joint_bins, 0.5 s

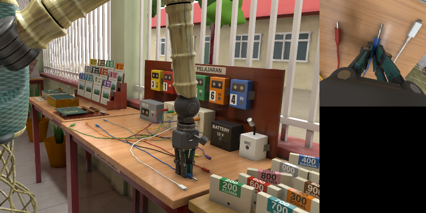R joints 136 33 -27 119 -12 -8 75, 476 -575 18, 0 0 -100, -97 25 0, 13. Torso joints 689. Base. Camera -325 -1123 425, 76 63 -18, 64 -76 3

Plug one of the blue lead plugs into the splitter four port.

146 117 127 134 120 114 114 0 128 128 128 128
